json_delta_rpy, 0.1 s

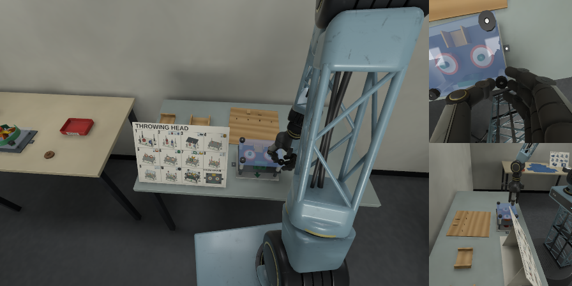R 463 -157 972, 0 1 -100, -43 -90 -1, 23, tips 0 -22 176, 30 17 177, 0 24 178, -30 16 177. Base. Camera 15 194 1713, 61 -8 -79, -12 -99 0

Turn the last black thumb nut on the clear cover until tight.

{"arm": {"rotation": {"roll": -0.1, "pitch": 0.0, "yaw": -11.6}, "grip": 0.05, "thumb": {"thumb_x": 0.0, "thumb_y": -1.8, "thumb_z": 0.1}, "ring": {"ring_x": 0.0, "ring_y": 0.9, "ring_z": -0.1}}}
